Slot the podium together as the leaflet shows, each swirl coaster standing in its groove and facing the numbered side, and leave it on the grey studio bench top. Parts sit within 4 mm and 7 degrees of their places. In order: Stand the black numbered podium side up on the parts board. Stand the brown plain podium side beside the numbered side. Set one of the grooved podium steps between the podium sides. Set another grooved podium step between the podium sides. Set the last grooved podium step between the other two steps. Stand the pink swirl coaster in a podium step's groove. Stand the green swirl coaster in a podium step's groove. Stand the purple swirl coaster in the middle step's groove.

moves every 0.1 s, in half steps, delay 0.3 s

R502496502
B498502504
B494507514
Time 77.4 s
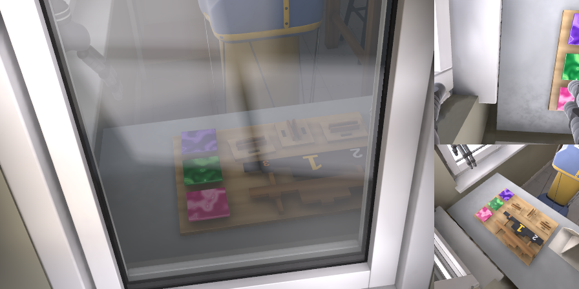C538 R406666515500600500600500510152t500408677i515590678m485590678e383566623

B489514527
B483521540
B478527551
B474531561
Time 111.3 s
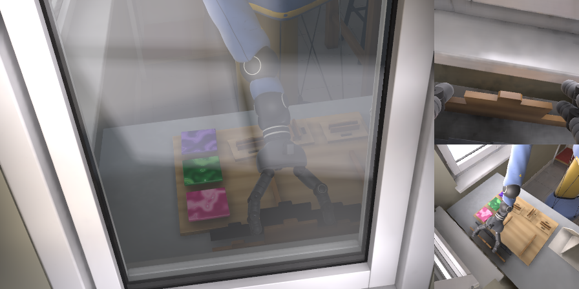C538 R520721460509561421402493483140t500418677i515581678m485580678e468596601

R501466506t500512500i500488500m500489500
R508446523500498502500i500488500m500489500e487480513
R519440546502498502500t500507500i500488500m500489500
R532442571504498502500i500488500m500489500
R542454590504496504500t500504500i500489500m500489500
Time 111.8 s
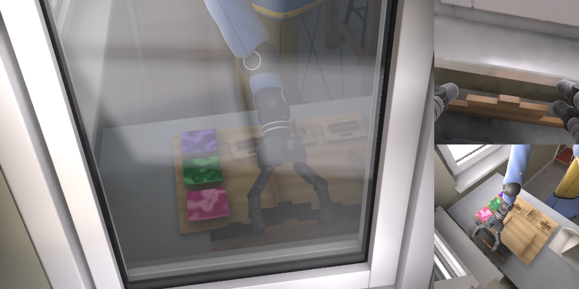C538 R520717460509561421402493483123t500427677i515572678m485572678e467594602

R545464600504494504500t500506499i500495500m500496500
R545474602506494503500t500508499i500497500m500496500
R547480602506496503500t500502500i500499500m500500499
R547486604506496503500t500501501i500494500m500494500
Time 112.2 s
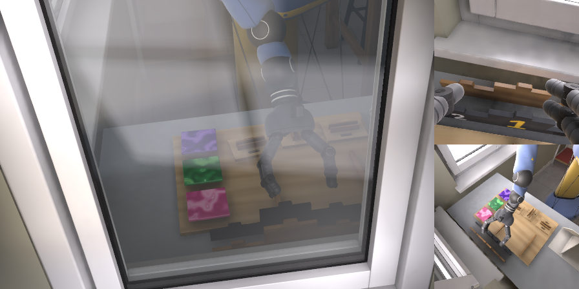C538 R527706476510563423402492480104t500433677i515559678m485560678e463584609

R547492606506494503500t500501500i500499500m500498500
R547496606506494503500t500503500i500498500m500498500
R547502606506494503500t500511500i500494500m500493500
R547506606506494501500t500503500i500501500m500501500
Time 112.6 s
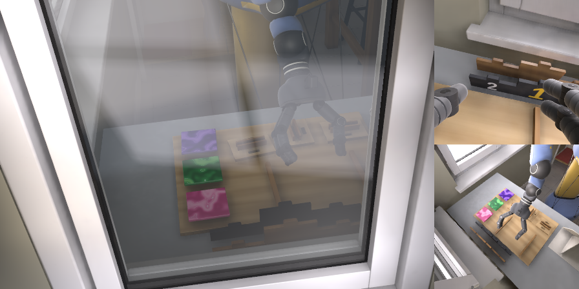C538 R537703498512566426403491476096t500437677i515555678m485557678e462575615

R547510606508496501500
R547514604506496503500
R547518602506494503500e513508489
R545522602506494503500e498526482
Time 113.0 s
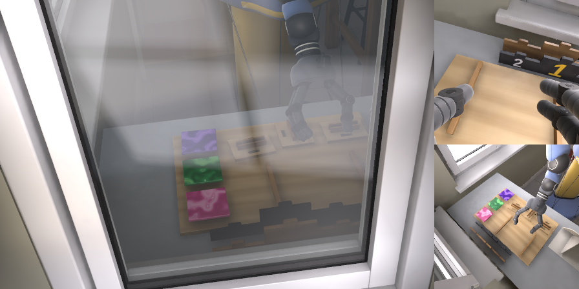C538 R547704520514569429405490472087t500444677i515553678m485554678e464568619

R542526598506496501500e516518480
R542532596506496501500e525522473
R539538584506496503500e518538464
R529544565504496502500
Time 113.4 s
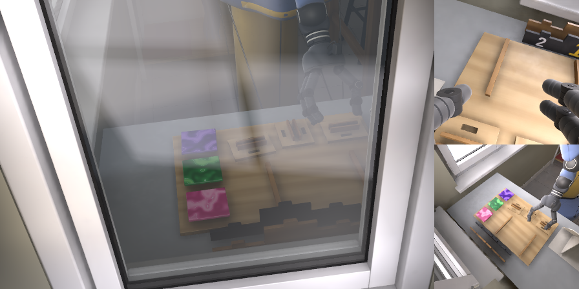C538 R557709542515572432406489468091t500442677i515556678m485556678e467567618

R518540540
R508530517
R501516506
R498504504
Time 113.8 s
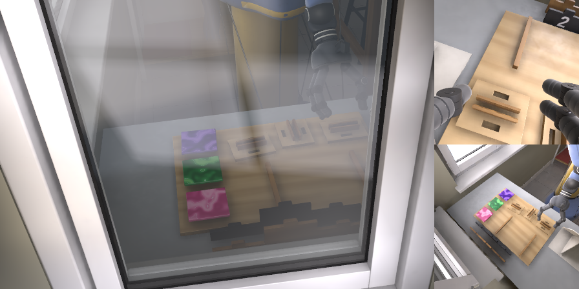C538 R564718557516574435407489465092t500442677i515556678m485556678e474572612

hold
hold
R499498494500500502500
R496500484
